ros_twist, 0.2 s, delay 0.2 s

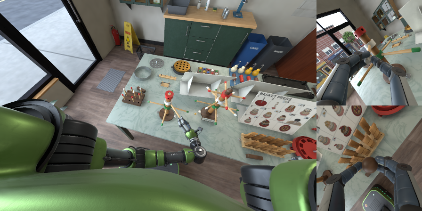R 269 -757 213, 51 -19 -84, -75 -57 -33, 28, tips 0 -23 145, 12 22 146, -12 22 146. L 405 -90 225, 76 64 9, 50 -50 -71, 2, tips 0 11 144, 12 -6 146, -12 -11 146. Base. Camera 97 9 898, 49 10 -86, 20 -98 0

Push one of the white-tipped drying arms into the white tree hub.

right_twist: {linear: {x: 0.000, y: 0.000, z: 0.000}, angular: {x: 0.00, y: 0.00, z: 0.00}}
right_gripper: {position: 0.013}
right_thumb: {thumb_x: 0.000, thumb_y: 0.000, thumb_z: 0.000}
right_index: {index_x: 0.000, index_y: 0.000, index_z: 0.000}
right_middle: {middle_x: 0.000, middle_y: 0.000, middle_z: 0.000}
left_twist: {linear: {x: 0.005, y: 0.004, z: 0.010}, angular: {x: -0.08, y: 0.12, z: 0.02}}
left_gripper: {position: 0.000}
left_thumb: {thumb_x: 0.000, thumb_y: 0.000, thumb_z: 0.000}
left_index: {index_x: 0.000, index_y: 0.000, index_z: 0.000}
left_middle: {middle_x: 0.000, middle_y: 0.000, middle_z: 0.000}
cmd_vel: {linear: {x: 0.000, y: 0.000}, angular: {z: 0.00}}
